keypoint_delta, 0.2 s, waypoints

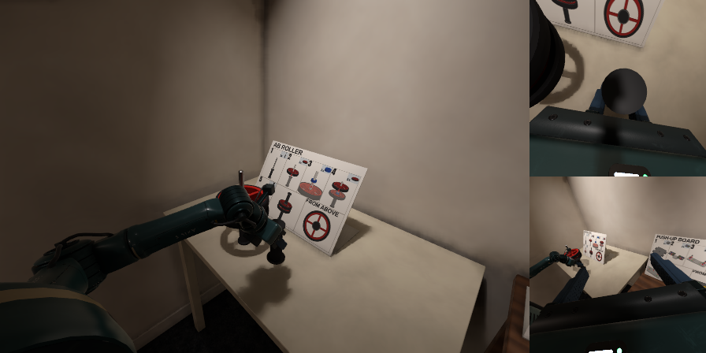R 387 73 -53, 7 22 97, 100 -2 -6, 110. L 33 423 495, 44 80 40, 67 0 -74, 32. Base. Head 33 25. Camera 546, 0 42 91, 100 0 0

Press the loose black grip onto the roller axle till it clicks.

L498487502478500525521500477 B500500500
